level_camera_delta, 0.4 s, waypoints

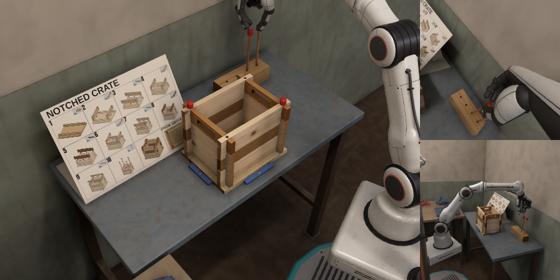R 146 849 1357, -1 100 0, -89 -1 45, 21, tips 22 46 176, 34 88 178, 9 89 178, -14 57 93, -31 55 84. Base. Camera 1925, 0 72 69, 100 0 0

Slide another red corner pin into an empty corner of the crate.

R496518533500506500503t500497501i500501500m500501501r500500500l500500500 B500500500
